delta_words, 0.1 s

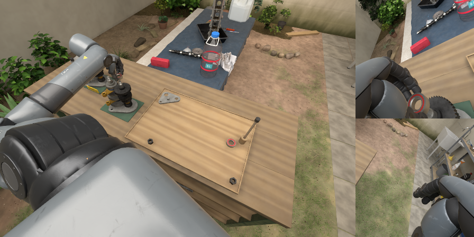R 576 389 -14, 0 100 0, 68 0 73, 96, tips 17 -13 122, 29 106 123, 6 107 125, -18 107 121. L -289 478 608, 0 100 0, -12 0 -99, 29, tips 16 -24 123, 26 -70 124, 6 -69 124, -13 -42 57. Base. Head 43 54. Camera 721, 0 81 59, 100 0 0

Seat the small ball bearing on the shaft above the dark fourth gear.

R right 1t500500500 L left 6 down 4 away 1 tipaway 0 close 15t503478494i499512497m500511496r500500500 B500500500
